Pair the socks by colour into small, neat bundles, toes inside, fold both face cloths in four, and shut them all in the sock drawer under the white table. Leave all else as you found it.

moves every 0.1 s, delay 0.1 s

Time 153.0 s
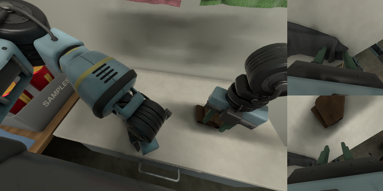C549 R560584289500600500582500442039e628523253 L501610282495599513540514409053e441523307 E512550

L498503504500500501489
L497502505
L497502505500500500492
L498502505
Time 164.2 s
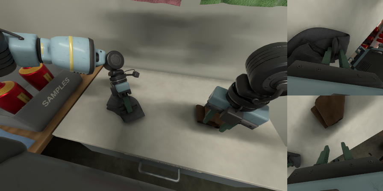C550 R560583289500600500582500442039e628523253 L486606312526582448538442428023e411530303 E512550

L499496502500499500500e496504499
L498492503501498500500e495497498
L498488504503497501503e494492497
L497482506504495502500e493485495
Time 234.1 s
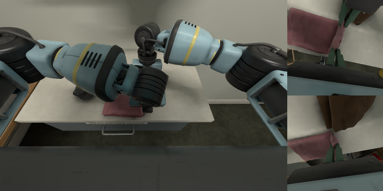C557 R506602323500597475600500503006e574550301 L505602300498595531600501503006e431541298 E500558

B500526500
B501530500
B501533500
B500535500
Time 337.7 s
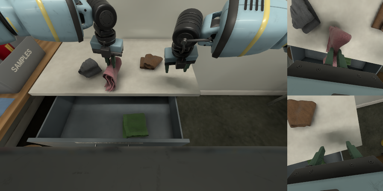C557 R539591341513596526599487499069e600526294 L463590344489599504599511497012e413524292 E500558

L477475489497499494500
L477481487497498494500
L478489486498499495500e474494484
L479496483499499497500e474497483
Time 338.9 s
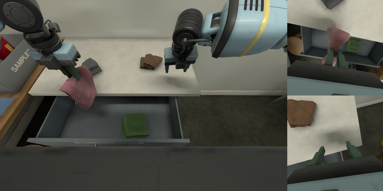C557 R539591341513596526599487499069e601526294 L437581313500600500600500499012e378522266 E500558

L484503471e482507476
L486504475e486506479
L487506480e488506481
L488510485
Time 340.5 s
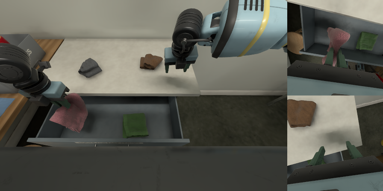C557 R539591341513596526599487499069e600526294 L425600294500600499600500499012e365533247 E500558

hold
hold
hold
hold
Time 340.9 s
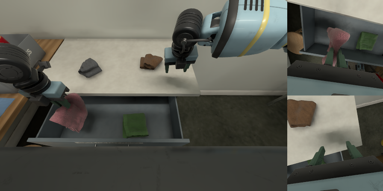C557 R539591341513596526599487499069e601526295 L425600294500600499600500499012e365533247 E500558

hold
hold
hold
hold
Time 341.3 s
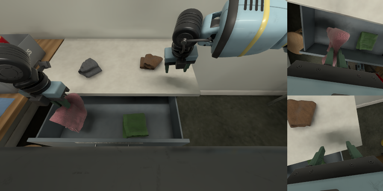C557 R539591341513596526599487499069e601526295 L425600294500600499600500499012e365533247 E500558

hold
hold
hold
hold
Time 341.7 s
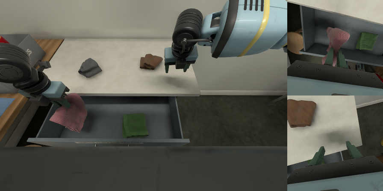C557 R539591341513596526599487499069e601526295 L425600294500600499600500499012e365533247 E500558

hold
hold
hold
hold
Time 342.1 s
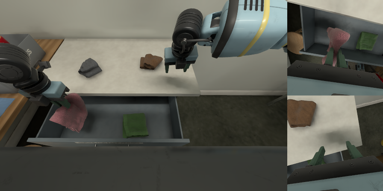C557 R539591341513596526599487499069e601526295 L425600294500600499600500499012e365533247 E500558

hold
hold
hold
hold
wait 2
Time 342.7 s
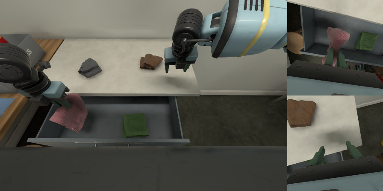C557 R539591341513596526599487499069e601526295 L425600294500600499600500499012e365533247 E500558

hold
hold
L500503501
L500507501
L499511501500499500500
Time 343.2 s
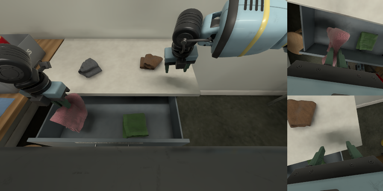C557 R539591341513596526599487499069e600526295 L425601295500600499600500499012e365533247 E500558

L499515501e501500503
L499519502501499500500
L499521502501499500500
L499522501
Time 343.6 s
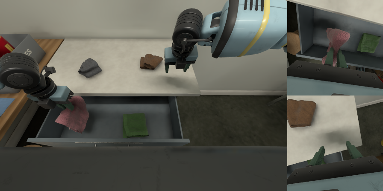C557 R539591341513596526599487499069e600526294 L425607295500600500600500500012e366534249 E500558

L499522502500498500500
L500522502
L501522501501499500500
L502521501501499501500
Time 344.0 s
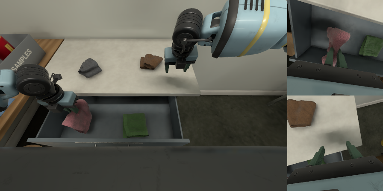C557 R539591341513596526599487499069e601526294 L425617296500600500600500502012e366537251 E500558

L503521501500499503500
L507520501500500504500
L511519501500500505500
L514517501500500506500e518505526
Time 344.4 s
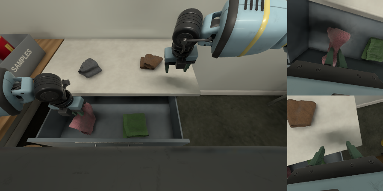C557 R539591341513596526599487499069e601526294 L427626296496600500600504503012e369541256 E500558

L516515500500500507500e521504528
L517514500501500507500
L517514500501500507500
L517515500500500507500
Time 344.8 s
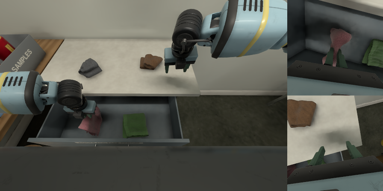C557 R539591341513596526599487499069e600526295 L434633296485599500599515502012e377544268 E500558

L517515500500500507500
L516515500500500508500
L516515500500500508500
L516515500500499507500
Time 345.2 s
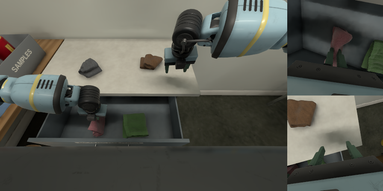C557 R539591341513596526599487499069e600526295 L441640297474597500597526502012e388549278 E500558

L516515500500500507500
L516515500500500508500e533512517
L517516500500500508500e534512516
L517515500500500508500
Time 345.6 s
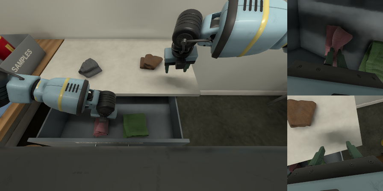C557 R539591341513596526599487499069e601526295 L448647297463593499593537502012e401554286 E500558

L515515499500500508500
L513514500500500507500
L512512500500500506500
L509508500500500504500
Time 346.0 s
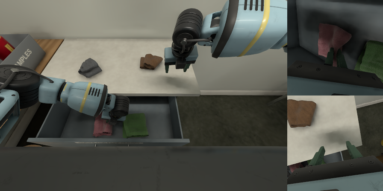C557 R539591341513596526599487499069e600526295 L454653297453588499588547502012e415561291 E500558

L506505500500500502500
L502503500500500501500
L501501500
hold
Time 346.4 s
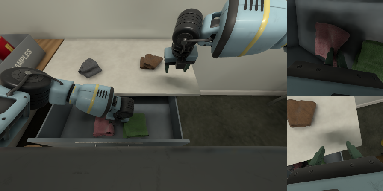C557 R539591341513596526599487499069e601526295 L456655297450587499587550502012e420564292 E500558

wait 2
L498499500500500500510
L496498500500500500516
L496498500
L496497500
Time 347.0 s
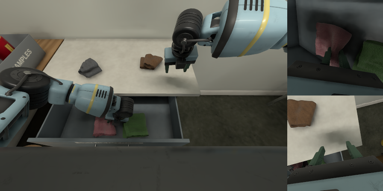C557 R539591341513596526599487499069e600526295 L456654297450587499587550502028e419563292 E500558

L498496500
L502495500
L504494500
L506492500500500500503
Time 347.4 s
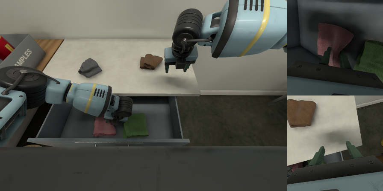C557 R539591341513596526599487499069e601526295 L455653297450587499587550502028e418562292 E500558

L508487500
L510482500e505489504
L511476500500499499500e502485504
L511472500499499497506e497484503
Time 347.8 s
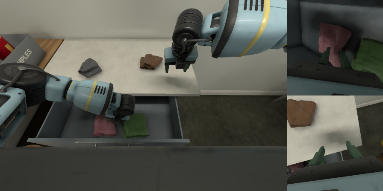C557 R539591341513596526599487499069e601526295 L458648297450587499587550502031e420560293 E500558

L510470499499500495500e493483502
L508469500500500495504e491482501
L507469500500500495500e490482500
L506469500500501496504e491481500
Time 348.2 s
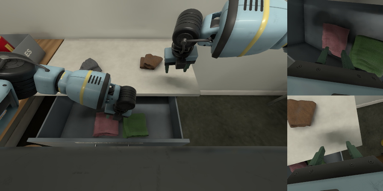C557 R539591341513596526599487499069e600526295 L463635297456590499590544503041e417552294 E500558

L505468501500504497500e492481500
L504466502500507498505e495479500
L504466503499508499500e496478500
L504466504499508499504e497478500
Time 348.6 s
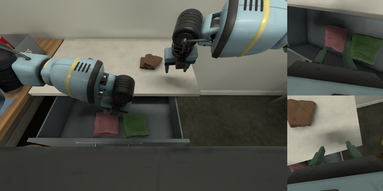C557 R539591341513596526599487499069e601526295 L465621298460592501592540497050e414544293 E500558

L503469505500508498500
L503472506500509498504
L503476508500510499500
L504480509499512499504
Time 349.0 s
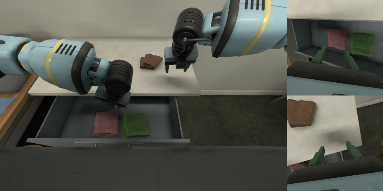C557 R539590341513596526599487499069e601526294 L466606300463593506592537485058e412534293 E500558

L504482511499513499500
L504483513500513499504
L504485516500514499500
L504487518499514499503e499488498
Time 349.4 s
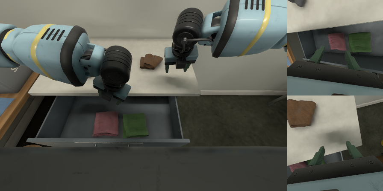C557 R539591341513596526599487499069e601526294 L468598305466593512588536468066e411530292 E500558

L504490518499512499500e501490499
L504493516500510499500
L503497511500508499500
L502497509500505499500
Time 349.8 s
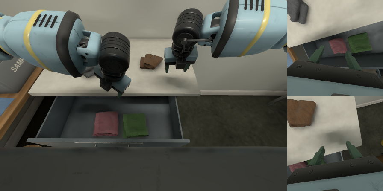C557 R539591341513596525599487499069e601526294 L469594312470594517581535452069e411526291 E500558

L501499504500502500500
hold
L500500500
hold
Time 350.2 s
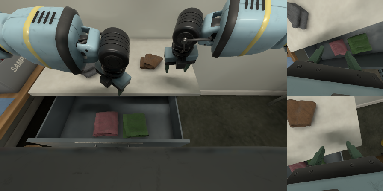C557 R539591341513596526599487499069e601526294 L470593314471594519579534448069e411526291 E500558

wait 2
B500502500
B500504500
B500506500
B500507500
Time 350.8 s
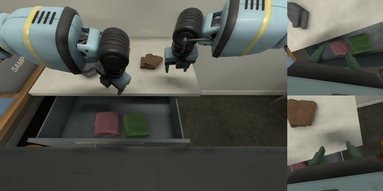C557 R539591341513596526599487499069e601526294 L470593314471594519579534449069e411526291 E500558

B500508500
B500509500
B500510500
B500511500
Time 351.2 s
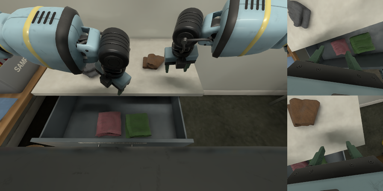C557 R539591341513596526599487499069e601526294 L470593314471594519579534449069e411526291 E500558

B500513500
B500514500
B500515499
B501515499
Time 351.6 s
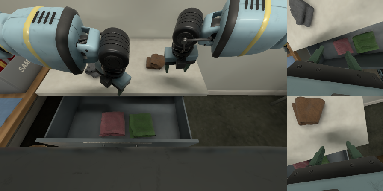C557 R539591341513596526599487499069e601526294 L470593314471594519579534449069e412526291 E500558

B501515500
B500516500
B500517500
B500517500
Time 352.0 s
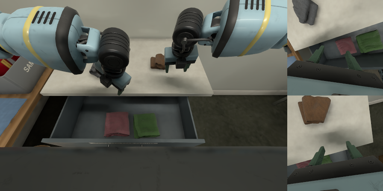C557 R539591341513596526599487499069e601526294 L470593314471594518579534449069e412526291 E500558

B500517500
B500516500
B500516500
B500516500
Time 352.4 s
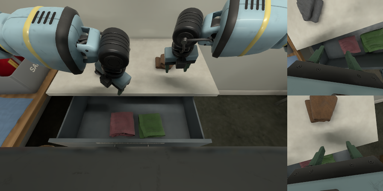C557 R539591341513596526599487499069e601526294 L470593314471594519579534449069e412526291 E500558

B500516500
B500515500
B500514499
B500513499
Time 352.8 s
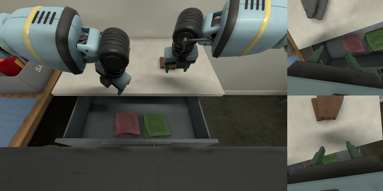C557 R539591341513596526599487499069e601526294 L470593314471594519579534449069e412526291 E500558

B500512500
B500511500
B500510500
B500509500
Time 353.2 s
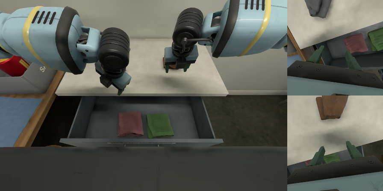C557 R539591341513596526599487499069e601526294 L470593314471594519579534449069e411526291 E500558

B500508500
B500506500
B500504500
B500503500
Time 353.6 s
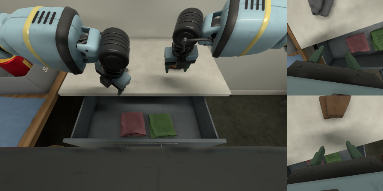C557 R539591341513596526599487499069e601526294 L470593314471594519579534449069e411526291 E500558

hold
hold
hold
hold
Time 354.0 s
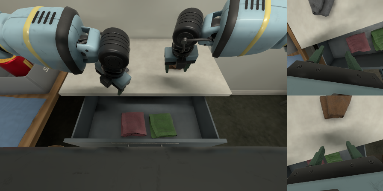C557 R539591341513596526599487499069e601526294 L470593314471594519579534449069e411526291 E500558

L501500504500501500503
L502500509500502499500
L503500516499503499500
L504501522499504499500
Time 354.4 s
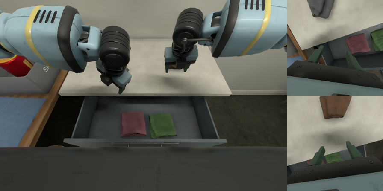C557 R539591341513596526599487499069e601526294 L470593317472594519578534447072e411526291 E500558

L505502528499506499500
L504502531499506498504
L503502532499506498500
L502503532499507498500e508502503
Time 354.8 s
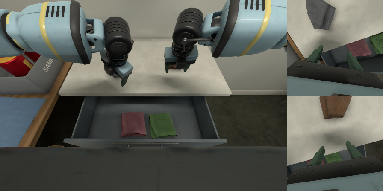C557 R539591341513596526599487499069e601526294 L472594329476595519574531440076e413528293 E500558

L501504531499507498500
L499505531499506498500
L497508530499505499500
L496511529499504499500
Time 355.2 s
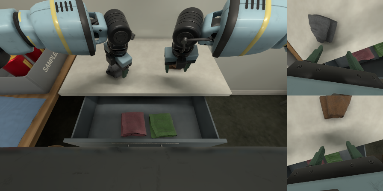C557 R539590341513596526599487499069e601526294 L472596343480596519568528433076e416530294 E500558

L495512526500504498500
L495511521500504499500
L496508515500503499500
L497506510
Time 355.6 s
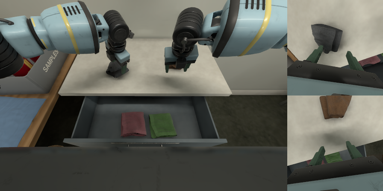C557 R539590341513596526599487499069e601526294 L470600353482596519565526428076e419534295 E500558

hold
L500501501
L500500500
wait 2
L500501501
L500502502e503498501
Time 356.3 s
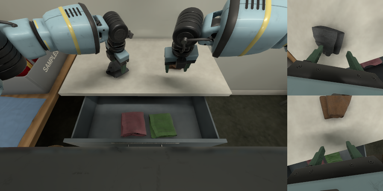C557 R539590341513596526599487499069e601526294 L469602355483597520564526428076e420536295 E500558

L500505503
L500506504500500501497
L500509504
L499510505
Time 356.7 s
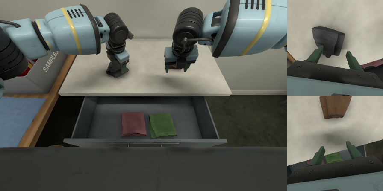C557 R539590341513596526599487499069e601526294 L469604356482596519564526428073e421536296 E500558

L498511505501500500500
L499511504
L499511504501500501500
L499510503
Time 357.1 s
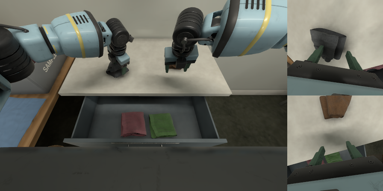C557 R539590341513596526599487499069e601526294 L468608358482596520564527428073e422539296 E500558

L499510502
L498509502
L498506501
L499503500
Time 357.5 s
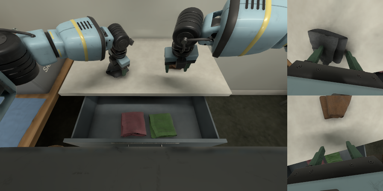C557 R539590341513596526599487499069e601526294 L468612360481596521564528428073e423541296 E500558

L499502500
hold
hold
hold
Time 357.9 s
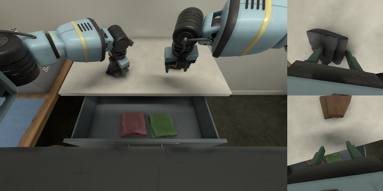C557 R539590341513596526599487499069e601526294 L467613360481596521564528428073e423542296 E500558

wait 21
L500502501
L500503501
L500504500
L499504500
L499504501
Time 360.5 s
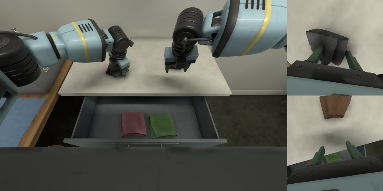C557 R539590341513596526599487499069e601526294 L467614360481596521564528428073e424542296 E500558

L499504501
hold
L498504502500500500492
L497504503501500501500
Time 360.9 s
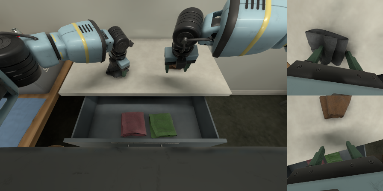C557 R539590341513596526599487499069e601526295 L467614360482596521564528428072e423543296 E500558

L496504504502500502484
L496503505503500502500
L497502504503500502490
L495502505503500503500
